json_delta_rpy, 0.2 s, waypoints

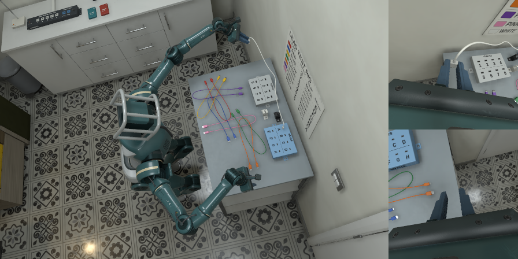R 521 -358 169, 43 1 -90, -1 -100 -1, 25. L 713 449 211, 72 -27 -63, -35 -94 1, 15. Base. Camera 402 -697 1699, -6 41 -91, 97 -20 -16

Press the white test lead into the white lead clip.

{"right": {"position": {"x": -0.1, "y": -0.1, "z": 0.0}}, "left": {"position": {"x": 0.0, "y": -1.0, "z": -6.0}, "rotation": {"roll": 0.1, "pitch": 0.0, "yaw": -0.1}, "grip": 0.00}, "base": {"forward": 0.0, "left": 0.3, "turn_left": 0.0}}
